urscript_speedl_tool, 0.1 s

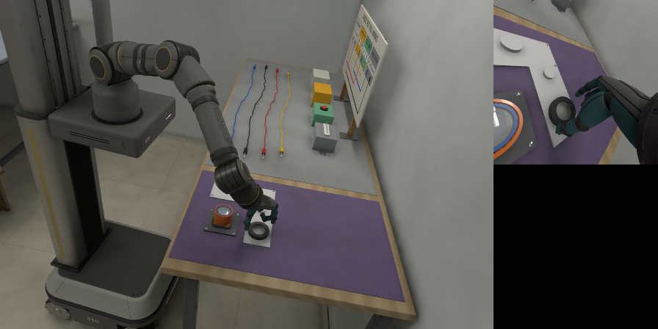R 121 663 666, 0 100 0, 91 0 40, 43, tips 12 1 105, 13 77 105, 6 37 63. Base. Camera 701, 7 58 81, 99 -13 0

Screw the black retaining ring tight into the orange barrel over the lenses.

speedl(in_tool([0.000, 0.001, 0.040, 0.00, 0.00, 0.00]), a=5)
rq_move(119)
set_thumb([0.000, 0.000, 0.000])
set_index([0.000, 0.000, 0.000])
set_middle([0.000, 0.000, 0.000])
set_base([0.000, 0.000, 0.00])
